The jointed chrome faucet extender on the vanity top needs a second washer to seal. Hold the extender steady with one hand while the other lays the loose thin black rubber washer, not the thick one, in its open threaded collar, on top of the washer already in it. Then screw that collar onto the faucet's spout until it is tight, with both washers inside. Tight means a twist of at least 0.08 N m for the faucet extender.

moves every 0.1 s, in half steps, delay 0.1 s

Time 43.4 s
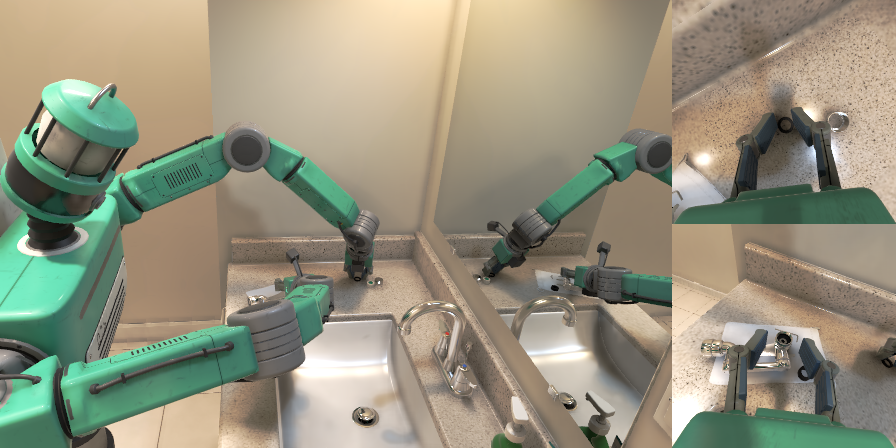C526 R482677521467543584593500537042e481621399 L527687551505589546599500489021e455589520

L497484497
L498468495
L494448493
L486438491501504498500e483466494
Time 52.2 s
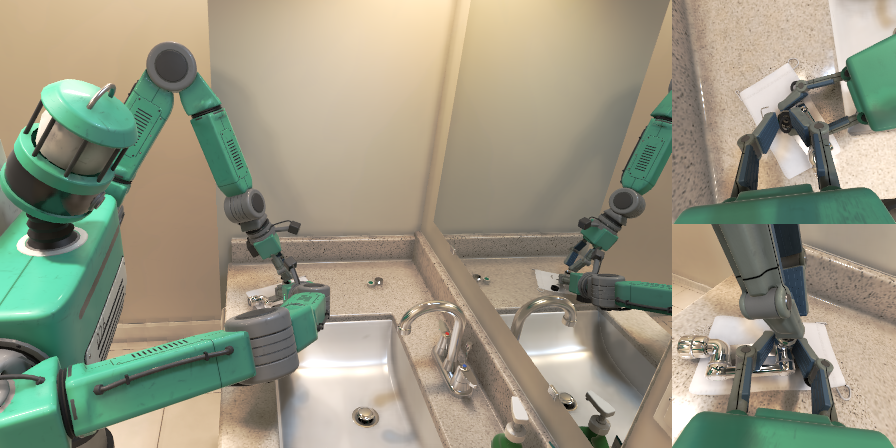C526 R481684525468543584593500536025e480627403 L480675527546588509520500402016e415552531

L504512500
L501510498e515514510
L497502497
hold
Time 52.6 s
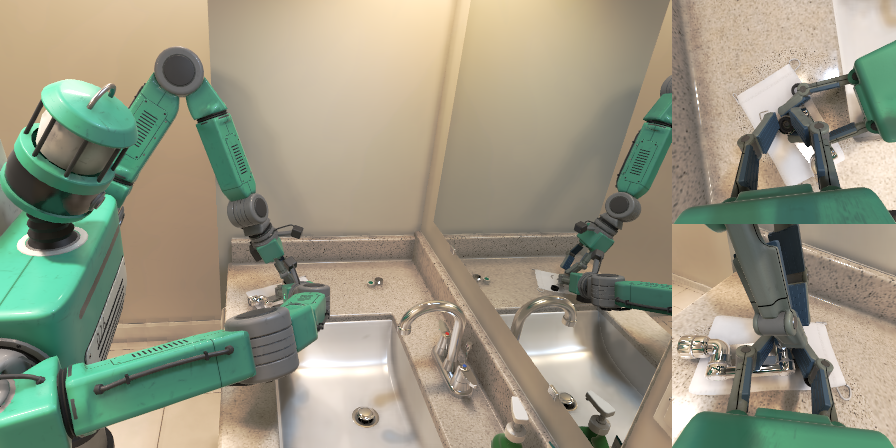C526 R481685525468543584593500536025e480627403 L482677527546588509520500402016e417555534

hold
L496500499
hold
hold
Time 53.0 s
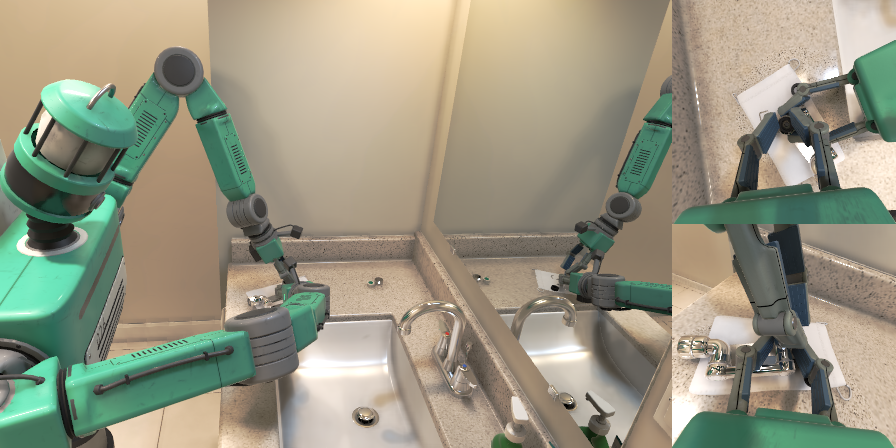C526 R481685525468543584593500536025e480627403 L481677527546588509520500402016e417555534

L497498497500500500510
hold
hold
hold
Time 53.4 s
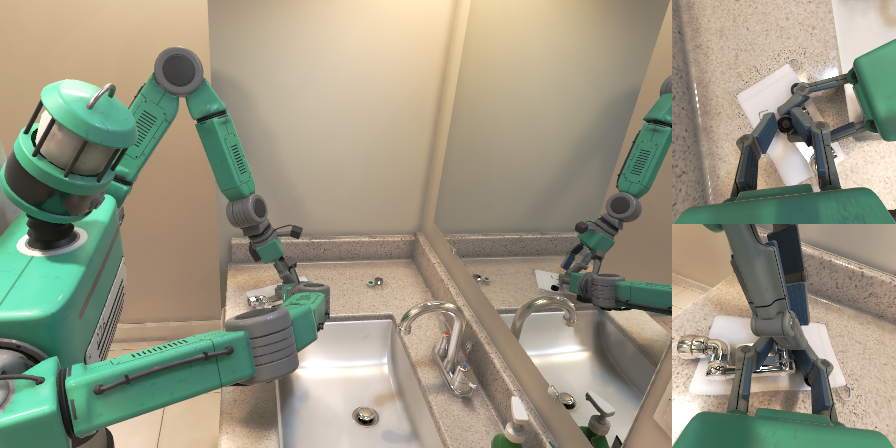C526 R481684525468543584593500536025e480627403 L481677527546588509520500402026e417555535

hold
L498486499
L496472499
L485460494
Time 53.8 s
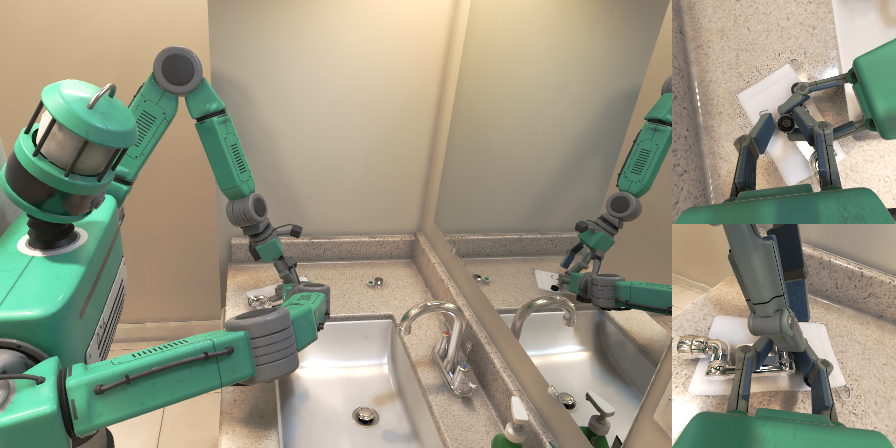C526 R481685525468543584593499536025e480627403 L481676527546588509520499402027e417554534

L473456492
L463458490
L457466490
L463476490
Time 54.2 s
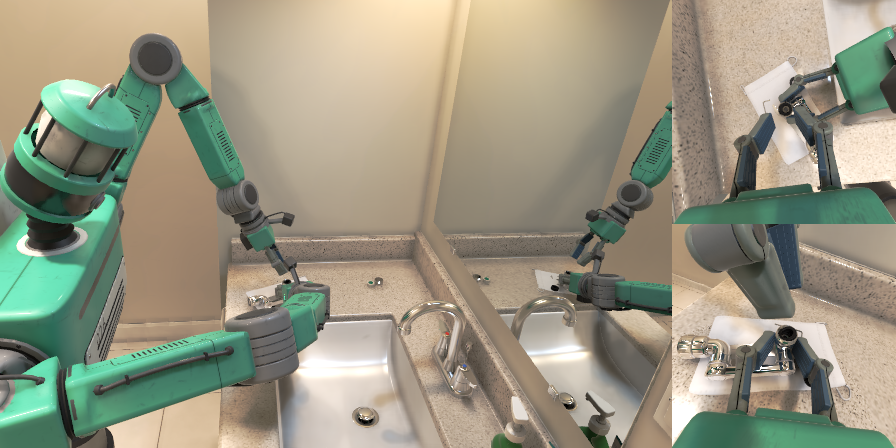C526 R481684525468543584593499536025e480627403 L475668526546588509520500402027e409547526

L474484494
L484490496
L491494496
hold
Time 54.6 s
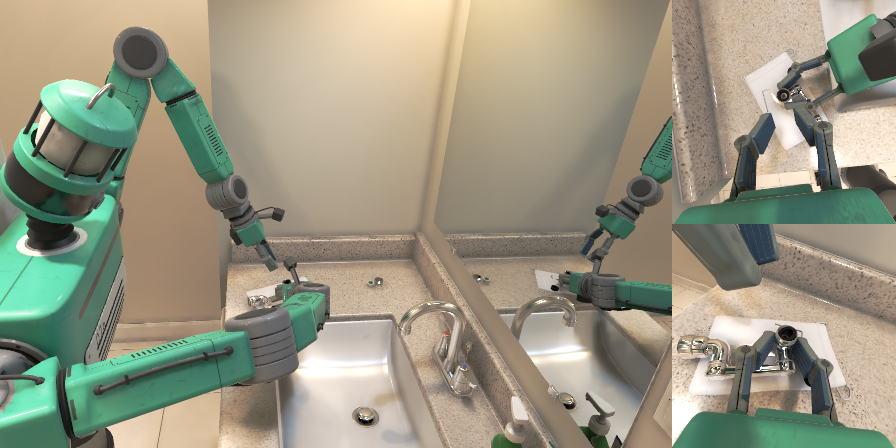C526 R481684525468543584593499536025e480627403 L470665525546588509520500402027e402544523

hold
hold
L509506504
L522514510
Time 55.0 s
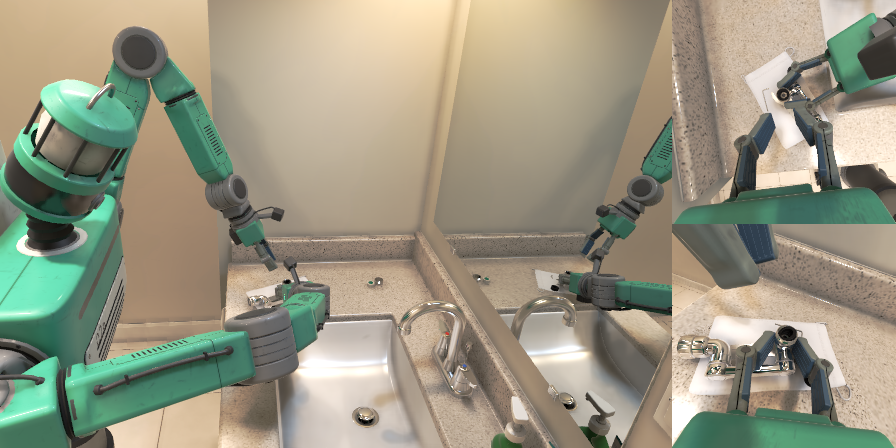C526 R481684525468543584593499536025e480627403 L470665525546588509520500402027e402544523

L528520515
L530522518
L528520515
L525518514
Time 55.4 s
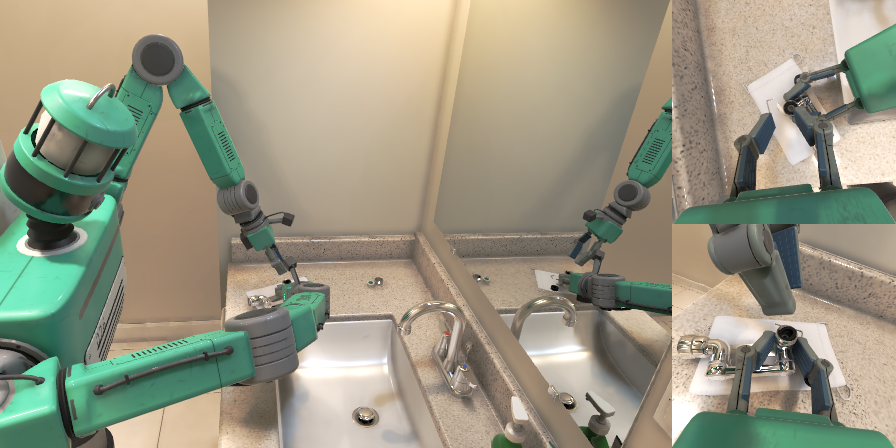C526 R481684525468543584593499536025e480627403 L477671529546588509520500402027e409548528

L522516510
L516516508
L509514504
L502514501
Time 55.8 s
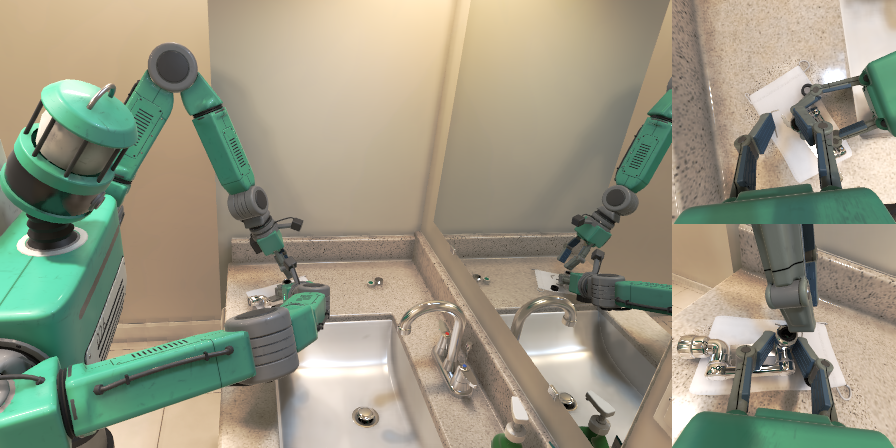C526 R481684525468543584593499536025e480627403 L481675532546588509520500402027e414552533

L501510498
L499508497
hold
hold
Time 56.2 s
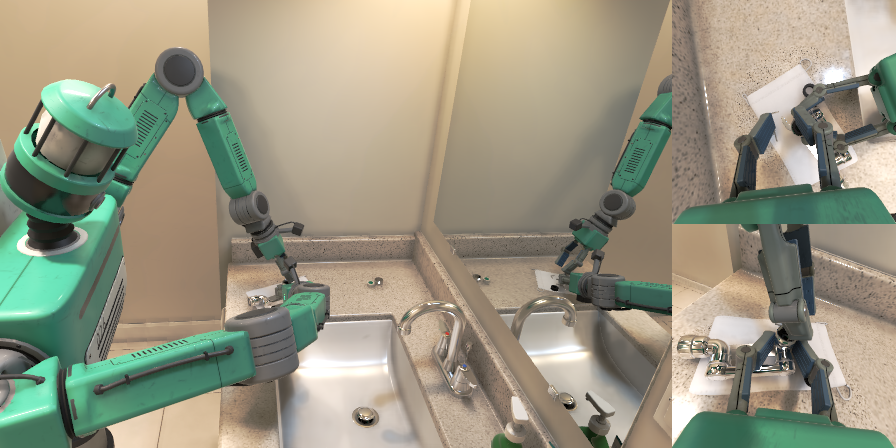C526 R481685525468543584593500536025e480627403 L482678532546588509520500402027e416555537

L499484497
L495470496
R497496497 L483458489
L467454479
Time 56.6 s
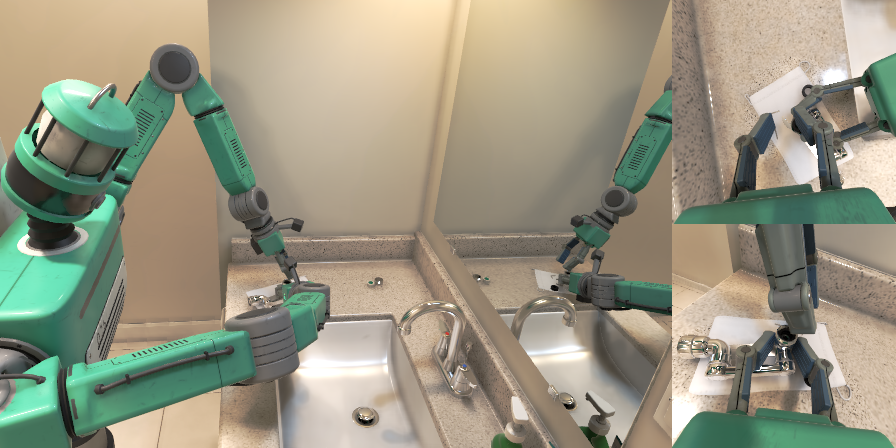C526 R481684525468543584593500536025e480627403 L481674531546588509520500402027e415553534

L458460475
L457468473
L465478478
L476484484
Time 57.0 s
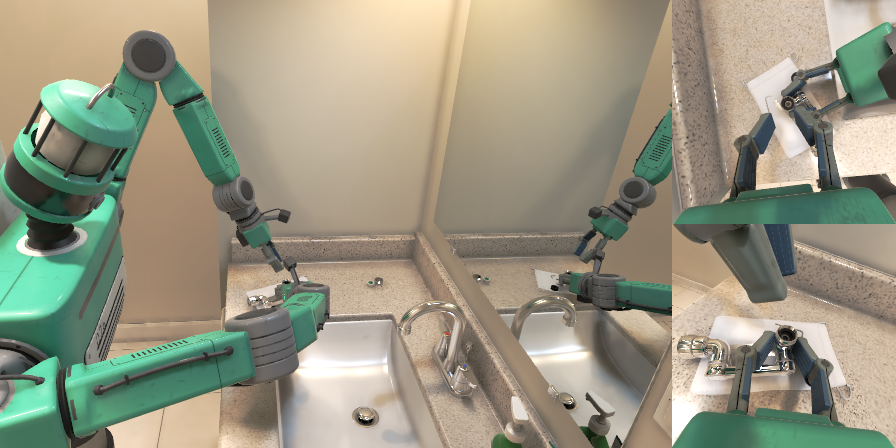C526 R481684525468543584593499536025e480627403 L473666526547588509520500402027e405546526

L484490492
L491494495
L495496496
hold
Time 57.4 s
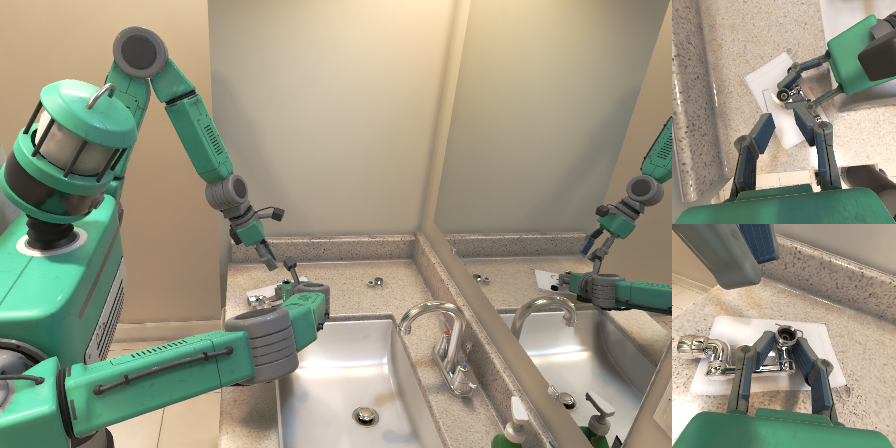C526 R481685525468543584593499536025e480627403 L470665525546588509520500402027e402544523

hold
hold
R499480497
R500464496
R504448491500504500500
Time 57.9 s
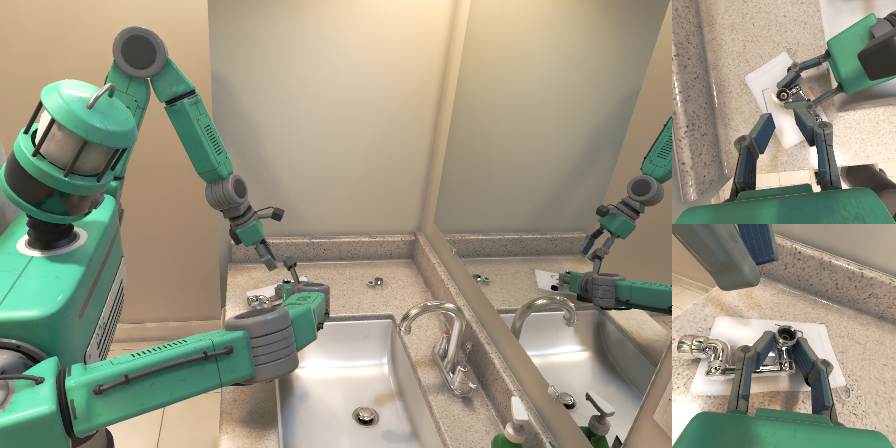C526 R481683525468543584593499536025e480626403 L470665525546588509520500402027e402544523

R509444482502512501500
R523456468502522501500
R534476455499532502500
R538488450499536502500
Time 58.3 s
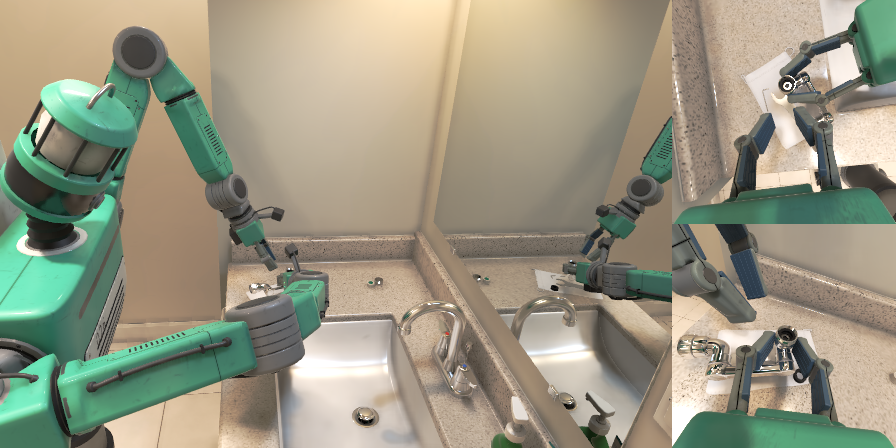C526 R484674521476542587596499527025e482618397 L470665525546588509520500402027e402544523

R539494448500536500500 L501496498500498500500
R539494448500538500500 L507494494501494498500
R538494450500538500500 L515494489503490497500e522502481
R538494450500538500500 L524492488504486495500e529502470
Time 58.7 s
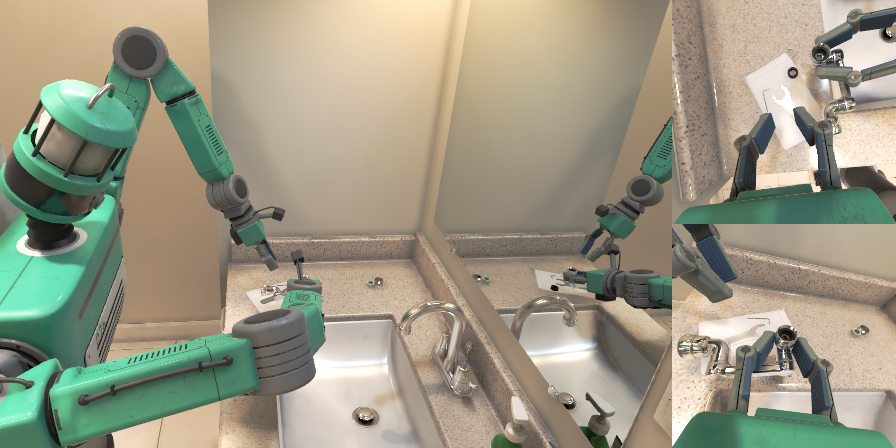C526 R493672511501542591600500499025e487615384 L471665524546588510522499402027e402544522

R539496448500538500500 L532490484503482493500e533504465
R539494448500538500500 L539490483504478491500e534506455
R539494448500538500500 L545488478505474491500e538508440
R539494448501538498500e504502478 L552486475505472491500e543510420
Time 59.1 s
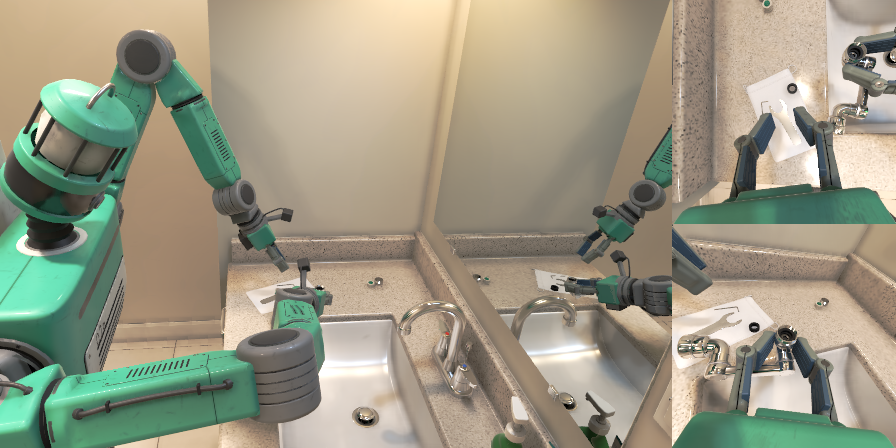C526 R502672500526543587596500471025e489616375 L478664522549585519535501406027e408544514

R539494448501538498500e502502484 L559484469504472489500e543514403
R537494448500538500500e502502488 L568484462504480489500e543522427
R539494448500540500500e501502492 L575484456504490491500e542524469
R538494450500540500500e500500496 L575486454501504496500e540522500
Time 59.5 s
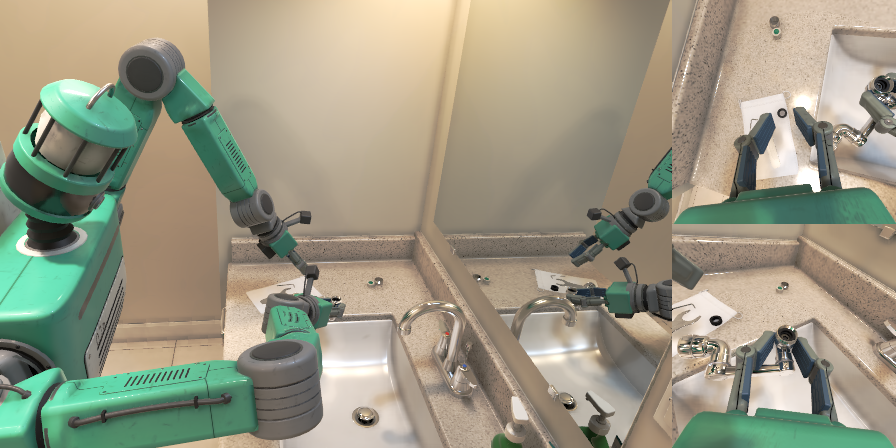C526 R511671489550542576584500445025e490616370 L492661516550581531552501415027e417547496

R538494452500538500500e500500500 L574488453502518501500
R538494450500538500500 L561490457499526502500
R539494448500538500500 L551492462499532504500
R536494450500538500500 L546492464499534504500
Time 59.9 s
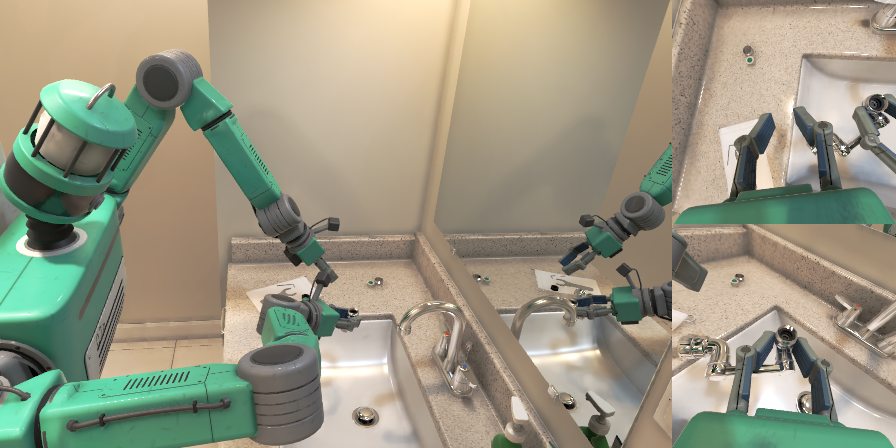C526 R520671478569542558564500423025e490616369 L508660506552581527544502410027e424551499

R536494450500540500500 L546492464499532504500
R536494452500538500500 L543492465499532504500
R534496455500534500500 L541494464499532504500
R528496459500530500500 L541494466499530504500
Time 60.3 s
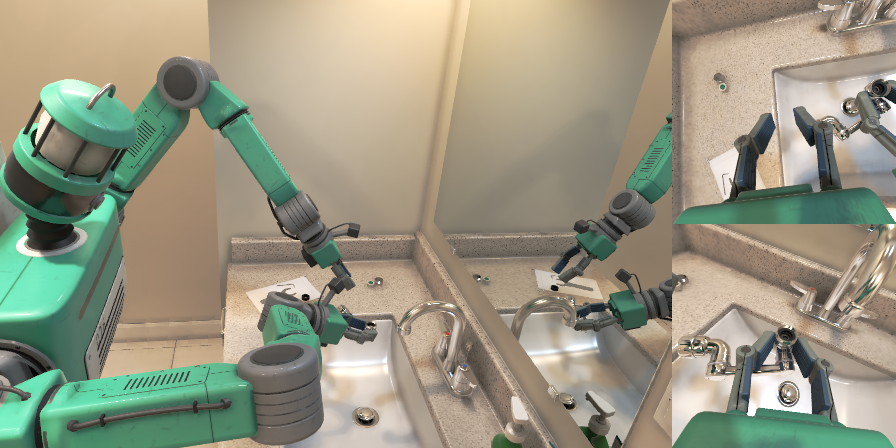C526 R529670468583542537540500408025e490616369 L518659499554583513521502402027e429555512

R524494464501528498500 L541492466499530504500
R520494471501522498500 L535492470499528504500
R516494476500518500500 L532494474499524504500
R512494481500514500500 L526494476497522503500
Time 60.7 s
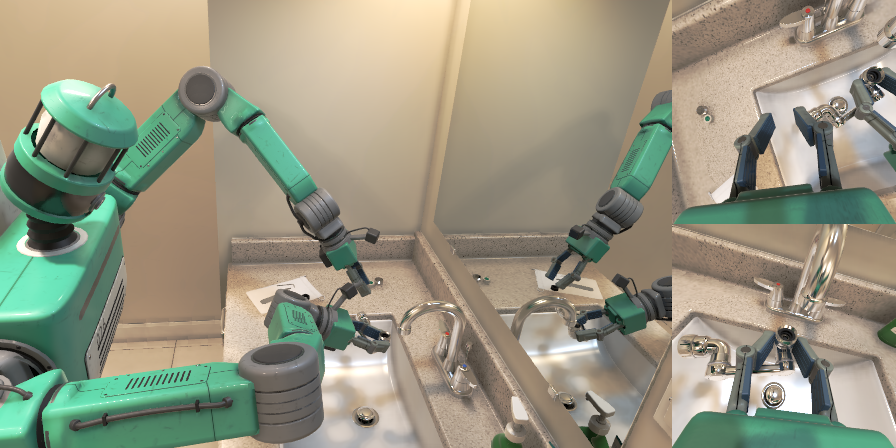C526 R535670460589542519521500402025e490617370 L527658492553585501499502400027e436564524

R507496488500508500500 L524494477497520501500
R503496493500504500500 L520494480499516502500
R500496494 L515496484499512502500
R500496496501502498500 L511496487500510500500
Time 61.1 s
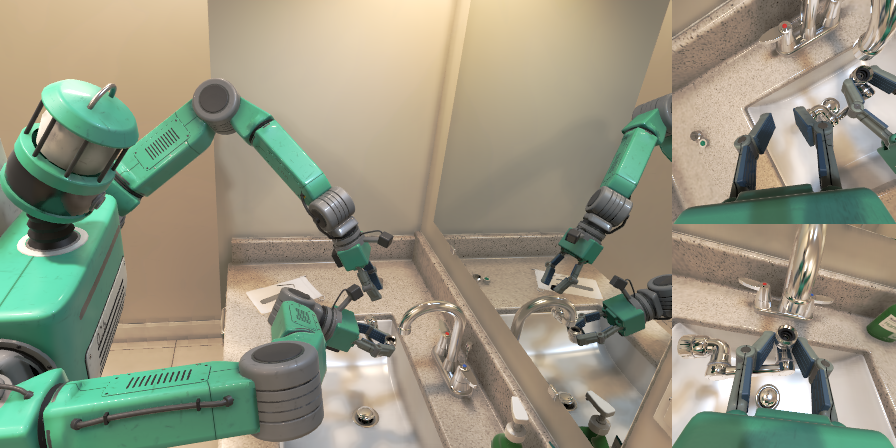C526 R537670458590543513514500401025e490617371 L533657488550586492484500401027e440571530

L505496491500506500500
L502496494
L501496496500502500500
L500496496
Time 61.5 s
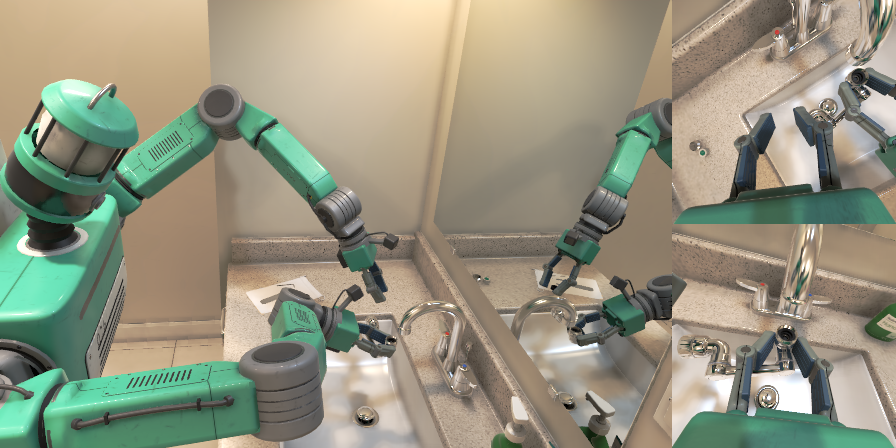C526 R537670457590542512513500401025e490617371 L535657486549587490480500402027e442574531

hold
hold
R509490499
R520484499
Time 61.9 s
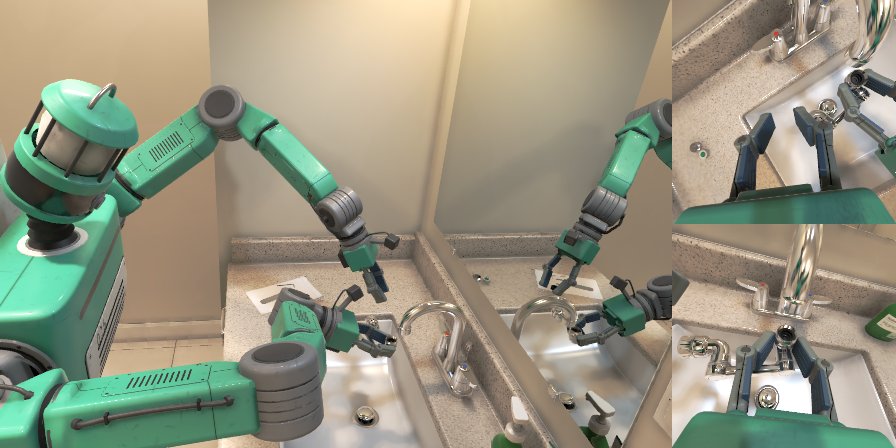C526 R538670457590542512513500401025e490617371 L536657486549587489479500402027e442575531

R523482500
R522482500
R513482501
R505482498
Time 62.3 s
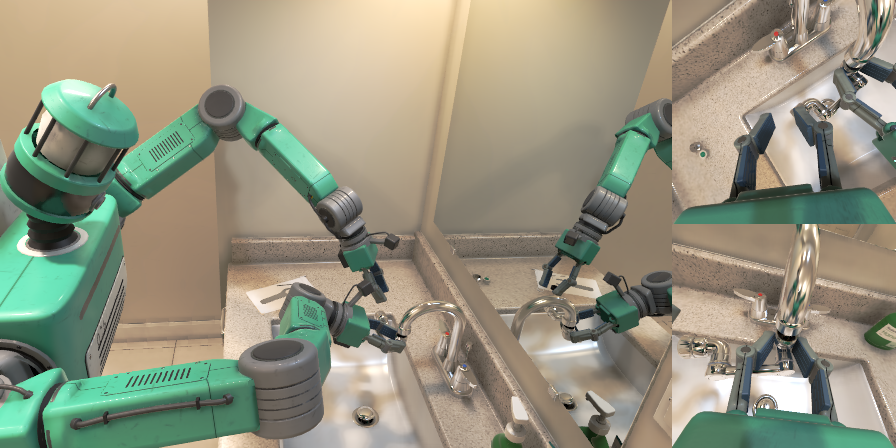C526 R543667458590542512513500401025e490616371 L536657486549587489479500402027e442574531

R499486497
R497490497
R497492497
R497492497
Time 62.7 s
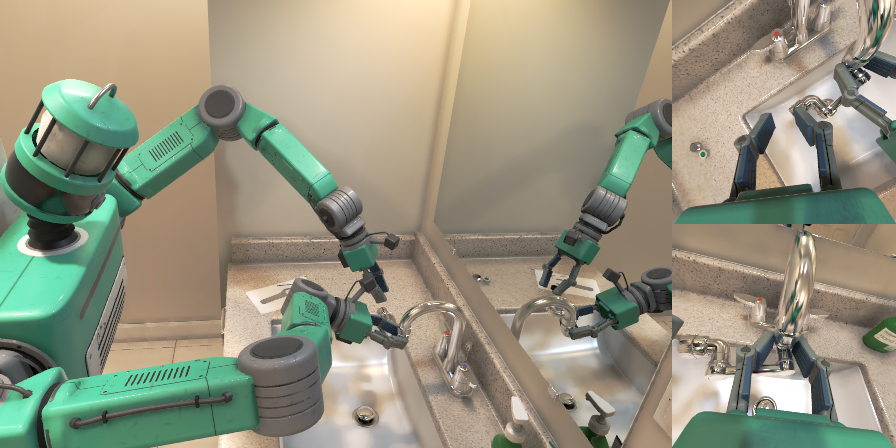C526 R543665458590542512513500401025e490615371 L536657486549587489479500402027e442574531

R497490497
R497490497500498500500
R498490495500486500500
R498490495501474498500
R498490495501468498500
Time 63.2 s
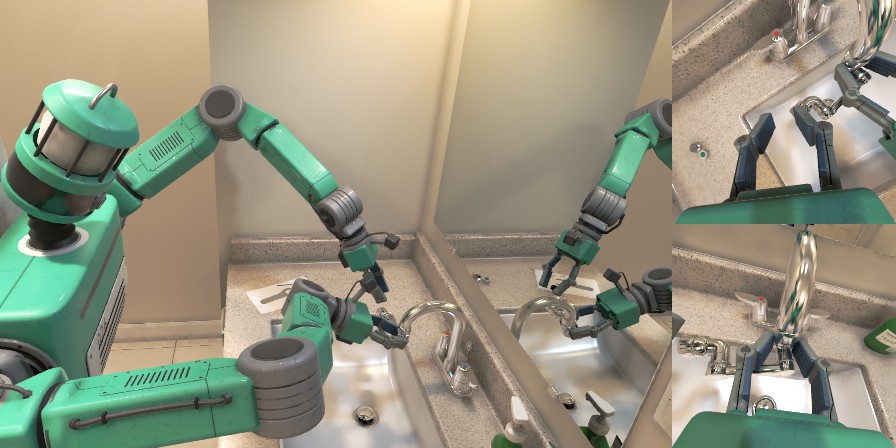C526 R543665458589543516518500402025e490614368 L536657486549587489479500402027e442574531

R498490495501468498500
R498490495501468498500
R498490495501468498500
R500490496501466498500
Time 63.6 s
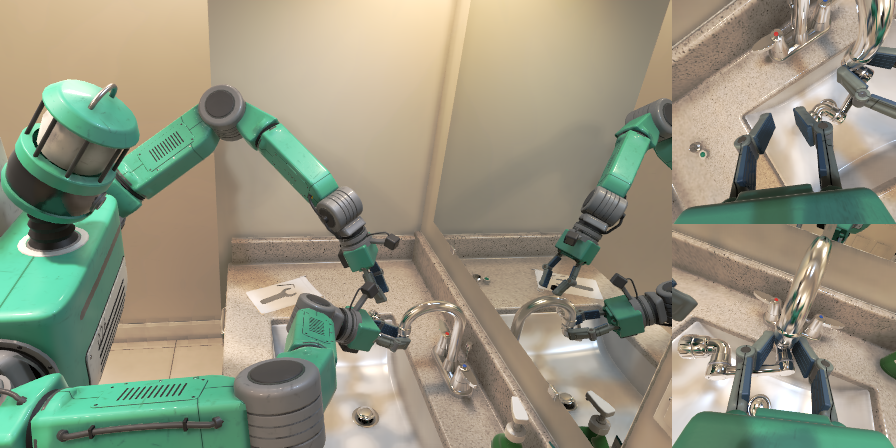C526 R543665458582543537541500409025e490613357 L536657486549587489479500402027e442574531

R499490497501466498500
R499490497501468498500
R499490497501470498500
R497494497501482498500
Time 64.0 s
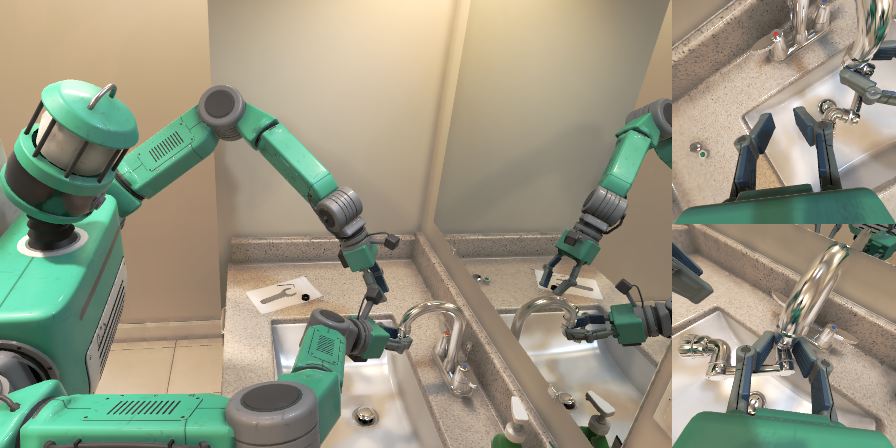C526 R544665457570543557563500422025e490613348 L536657486549587490479500402027e442574531

R496498499
R496502499
R496506499
hold
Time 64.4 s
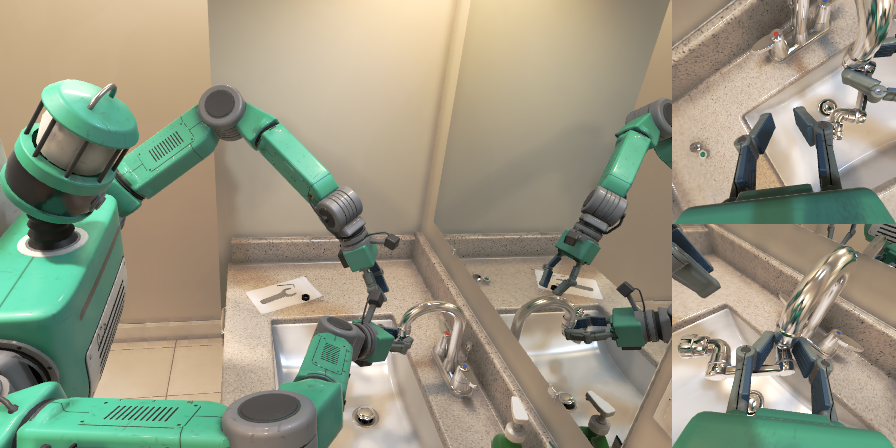C526 R544665457566542562569500427025e489613345 L536657486549587490479500402027e442574531

hold
hold
R496502499499500502511 L501498503500502500540
R496498499 L503500508501502498540
R496496499 L506502511499502497540
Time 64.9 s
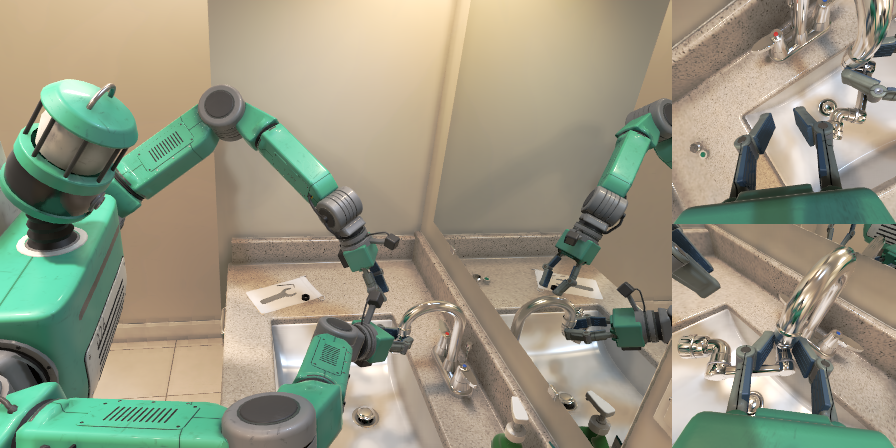C526 R544665457566542562569500427025e489614345 L536657486549587489478500402027e442575532

L506500511498502499540
L508500512500504500540
L510502514501504498540
L509502516501504498540
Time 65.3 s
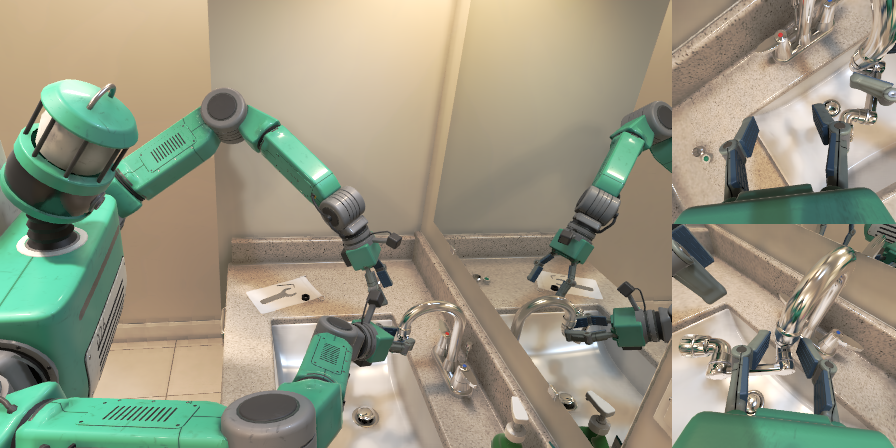C526 R544665457566542562569500427036e489613345 L538658489549586488476500403067e443577534

R496496499 L509502516499504497536
R490490492 L510502514499504497500
R482484485 L508502514501504498500
R474476477 L506500511
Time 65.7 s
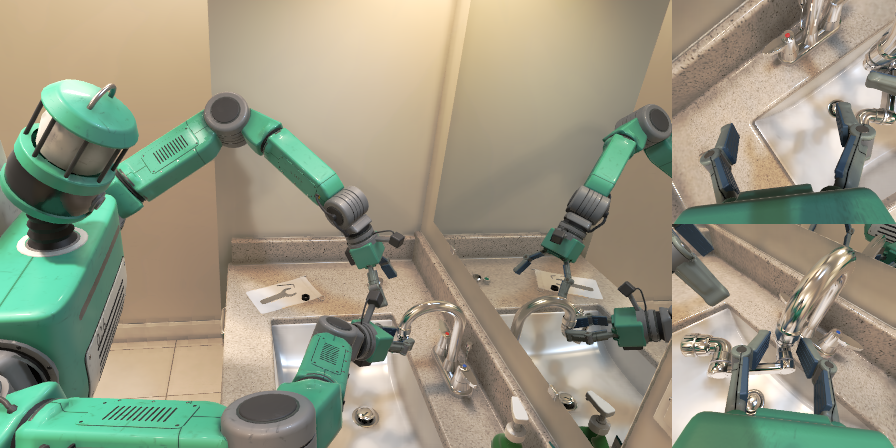C526 R543664456566542562569500427036e489613344 L540659492550586486473500404108e444580537

R469474473 L505500508500502500500
R471476474 L503498508498502499500
R477480481 L502498505499502497500
R486488491 L501498503501502498500
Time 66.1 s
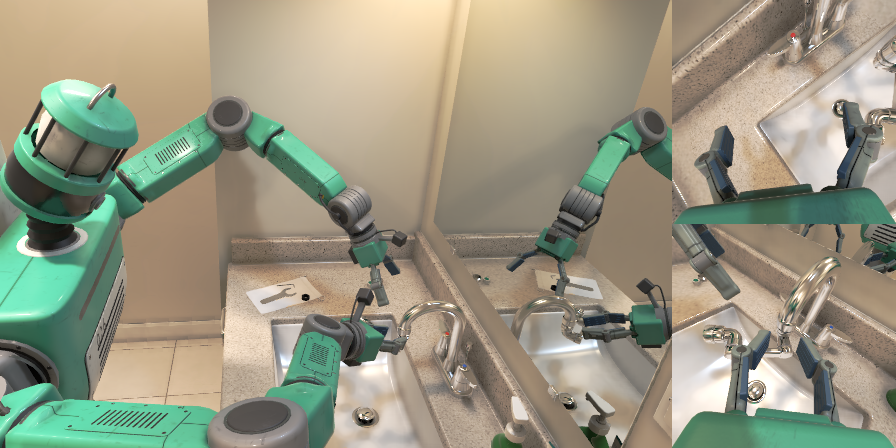C526 R538660451566542562569500427036e487609338 L542660495550585485472500404116e444583539

hold
hold
hold
hold
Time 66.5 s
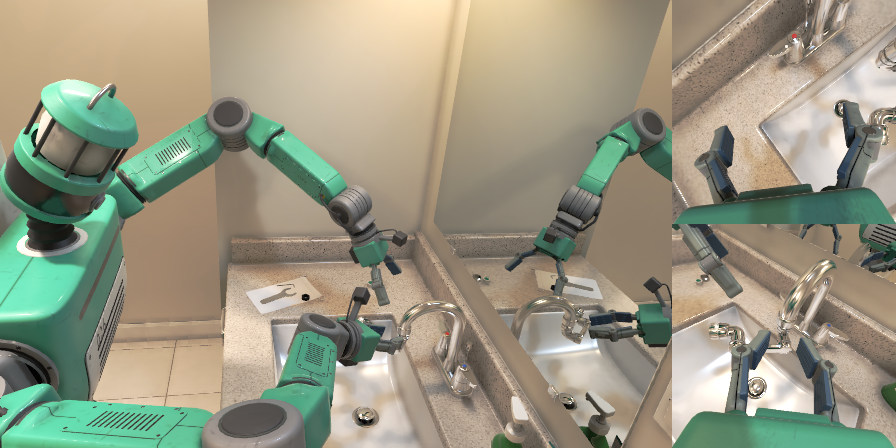C526 R536659450566542562569500427036e487608337 L542660495550585485471500404116e444583540

hold
L496496500
R497496501
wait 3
R495482496500500500540
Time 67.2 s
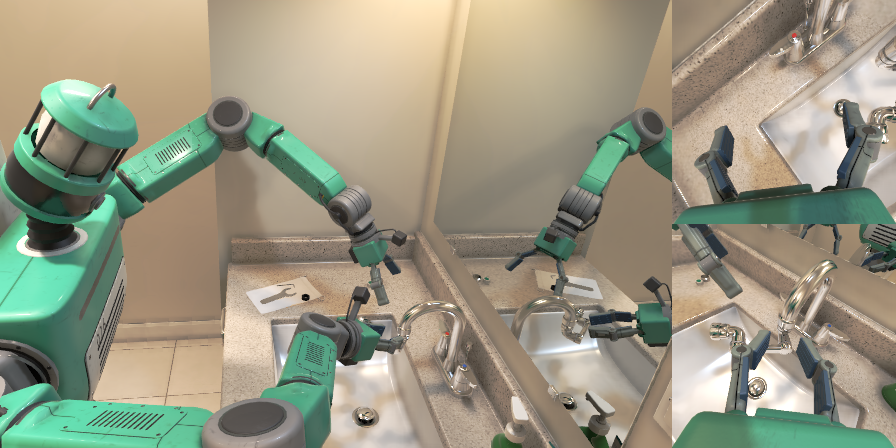C526 R536658450566542562569500427036e487608337 L542660495550585485471500404116e444583540

R491468490500500500540 L498502499
R487470482495504507540 L497522497
R490482475491508514540 L497542492
R494496472486510520540 L494544493
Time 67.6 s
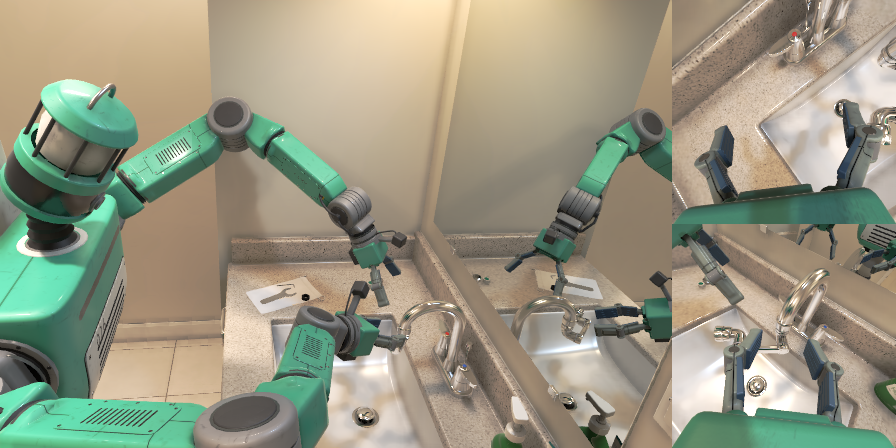C526 R535654448566544561568500427066e485603335 L542662495550585485471500404116e445584540

R495506468484512524540 L490532494499500502500
R496510466484514526500 L476516489501500503500
R496510466482516525500 L462502475502498505500e498480478
R496510466482516525500 L448494446502498507500
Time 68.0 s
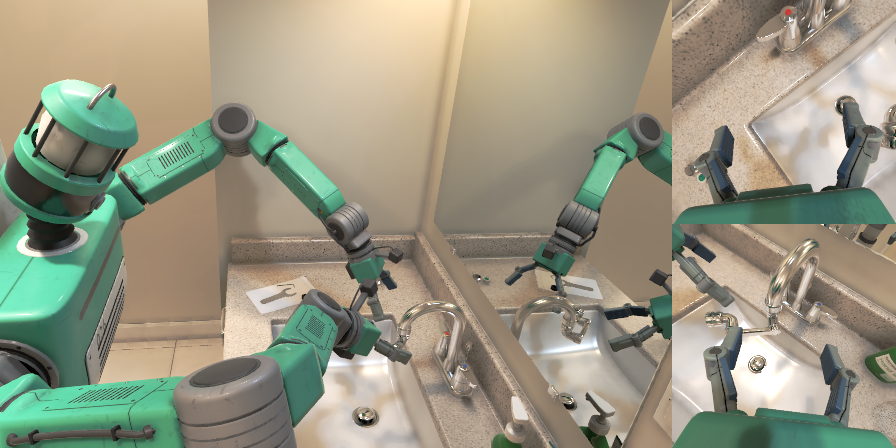C526 R534655441562561550561503421103e481592337 L540670493549586485471500404116e446585538

R495510464482516525500 L442496422503498508500
R495512464484514526500 L459498416503500508500
R495512464484514526500 L481496422
R497510469484514524500 L496498432
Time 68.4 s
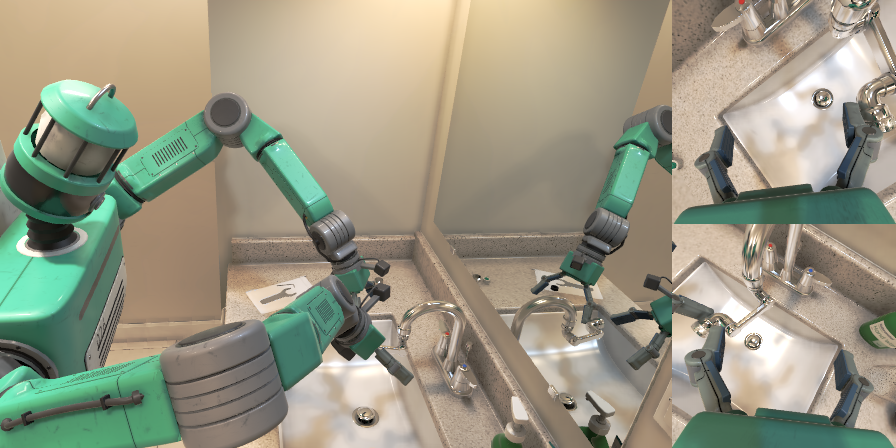C526 R534658434554577534551502414116e479585340 L530670479545588487472500404116e446577527

R496508477486512520500 L504498444
R494506483490508515500 L506496462
R495504490491506512500 L505496481
R492502514495504507500 L502494507
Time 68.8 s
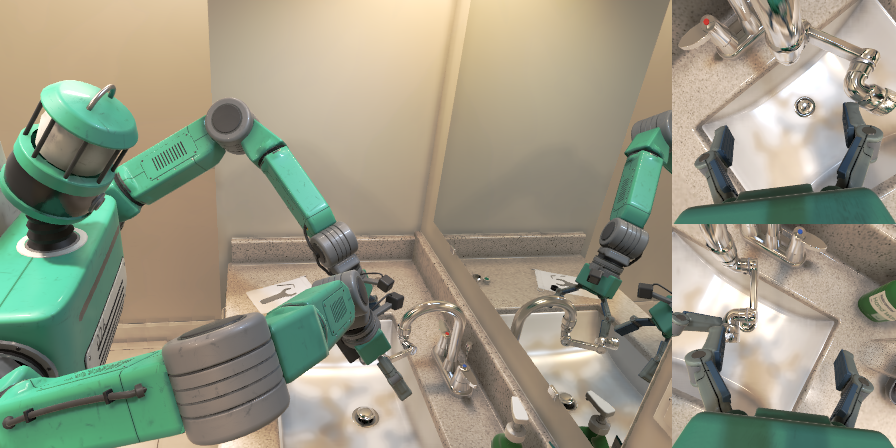C526 R534661428543587522543501410116e479585342 L531670467544589487472500404115e449578519

R490502543 L499494530
R489506556 L501486554499500497500
R492512555 L507480567
R495526536 L516474570498500495500e488506549
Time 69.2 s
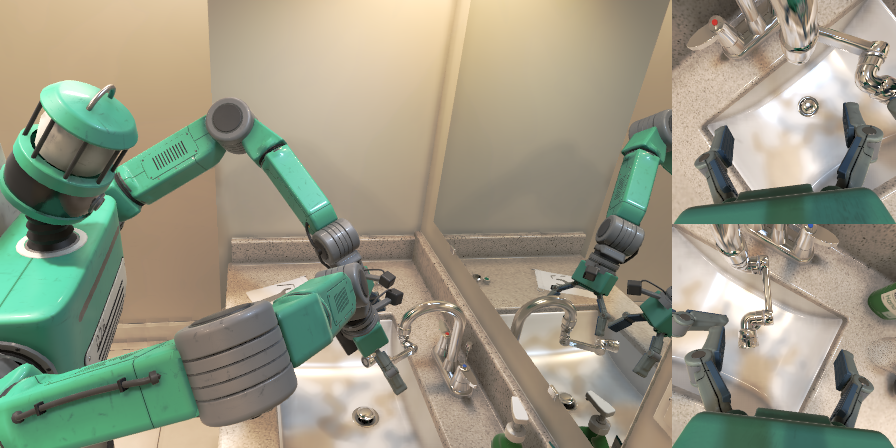C526 R532662435541589519542500409116e480585350 L532669472544589487472500404116e448578523

R499536515 L524472565498500495500
R500532496 L531470554498500493500
R501520485 L535472543498502493500
R505510470 L540478535498502493500
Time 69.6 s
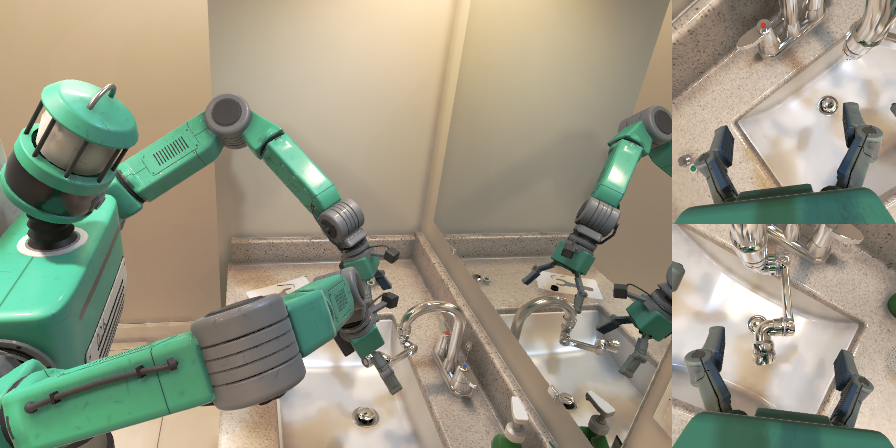C526 R532669439541589519542500409116e482588355 L537664486548587485471500404116e445579533

R513502454501498498500 L545484528498500493500
R529496440501498496500 L547488518498500493500
R547496432502496494500 L548490510498500493500
R570498439505494493500 L547494505498500493500
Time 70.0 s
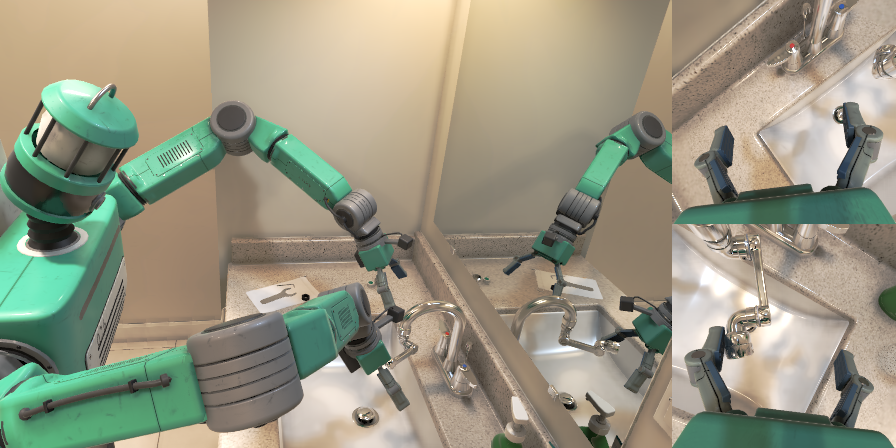C526 R536670431542588520543500409116e482589347 L547661493552584484471500404116e447585537

R591498453506494490500 L547496505498502493500
R601496481505492487500 L545498504498502493500
R604494508505492487500 L541498505498500493500
R597494537507492488500 L537496503498500493500
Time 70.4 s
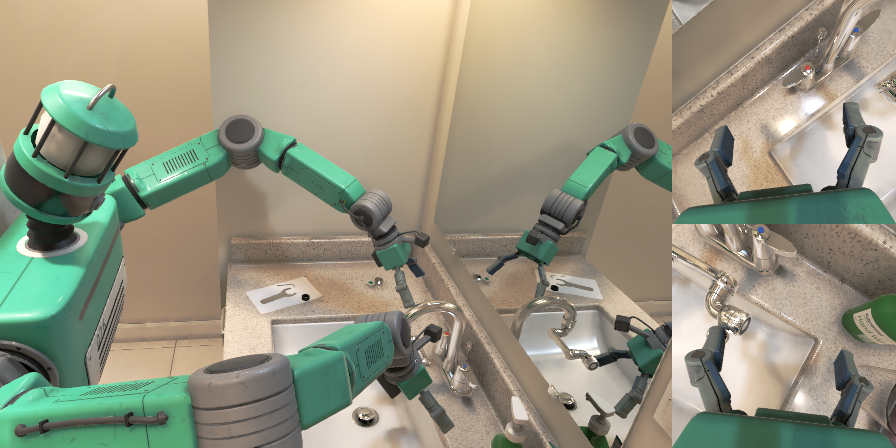C526 R555671421547585525547500412116e484596341 L558660494555582482469500405116e451593536

R586494561508492486500 L536494501498500493500
R565494583507492488500 L530496499498500495500
R543494594504494491500 L525496497498500495500
R517494594 L520496493
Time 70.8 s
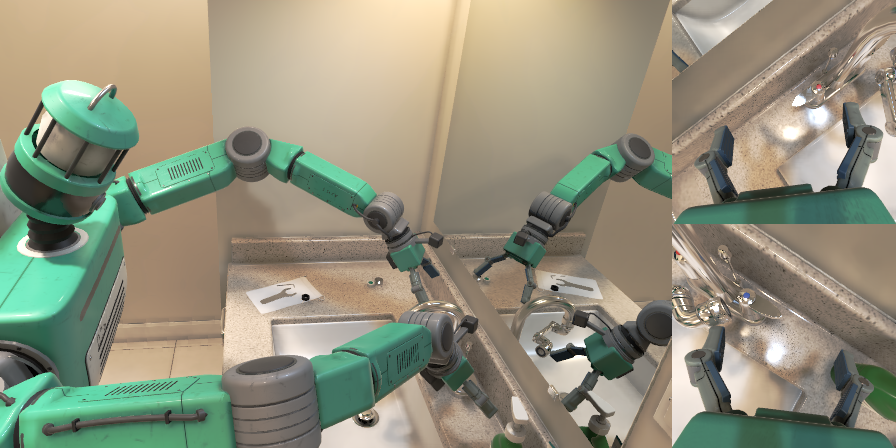C526 R574671433551580532552500415116e489607355 L566660494558579481469500405116e455599532

R497494587501500496500 L514496486500500496500
R487494563 L510496478
R484496537 L507498471
R489496502 L506500455
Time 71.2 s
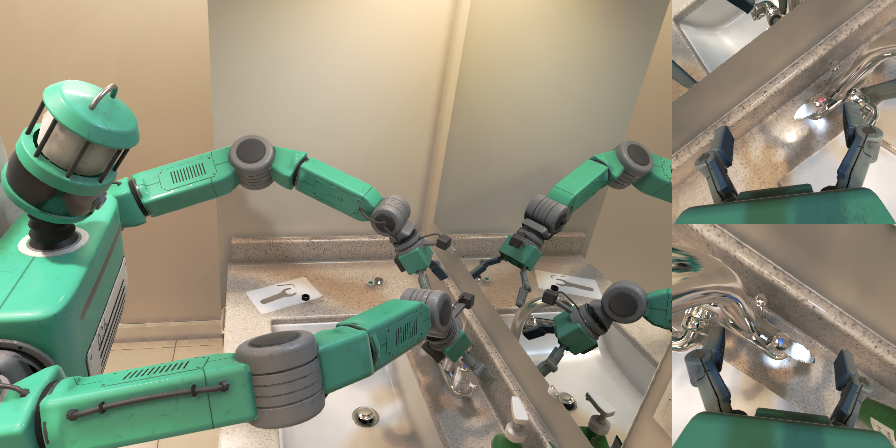C526 R576670450553578533553500415116e489611371 L571660492560578481469500405116e458602528

R494492472 L506500445
R491484445500500500500 L503504441
R485478432499502502500 L503512448
R478474429499502504500 L498526465
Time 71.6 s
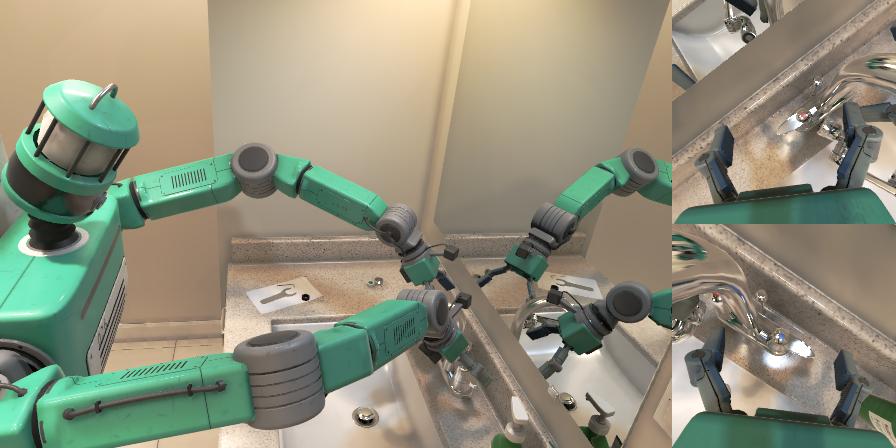C526 R574669446553578533553499415116e489609366 L573661482560578481469500405116e461603520

R470472433498504506500 L495538485
R464472443497504507500 L495532502
R457474456495504507500 L492520514
R452478464495504507500 L488508532
